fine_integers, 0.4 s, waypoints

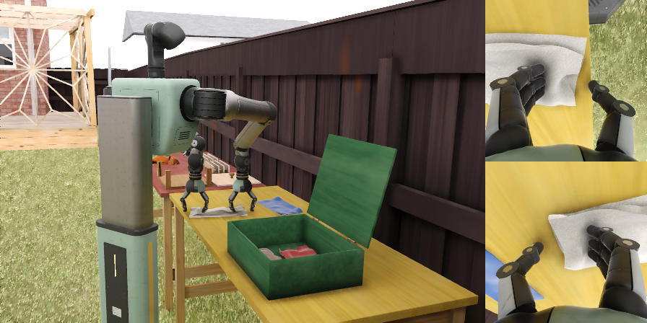R 552 -72 23, 1 -1 -100, -59 81 -1, 72, tips 0 -46 145, 23 40 147, 0 44 146, -23 44 147. L 416 110 23, -1 2 -100, -60 80 2, 69, tips 0 46 145, 23 -41 146, 0 -41 146, -23 -44 146. Base. Camera -1222 -1206 634, 83 53 -18, 54 -84 1
55191,-7196,2292,-9712,29810,-181,7230,0,-4631,14481,2303,3976,14695,0,4369,14611,-2303,4447,14728,41590,10991,2317,9889,-29780,-350,6891,0,4560,14498,2303,-4118,14599,0,-4101,14643,-2303,-4429,14647,0,0,0

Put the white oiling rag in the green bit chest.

54560,-6331,4339,-9733,29803,-215,7173,0,-4587,14481,2303,4376,14595,0,4351,14609,-2303,4428,14631,42278,9974,4408,9881,-29784,-378,7113,0,4519,14498,2303,-4418,14699,0,-4311,14624,-2303,-4429,14656,1,13,4
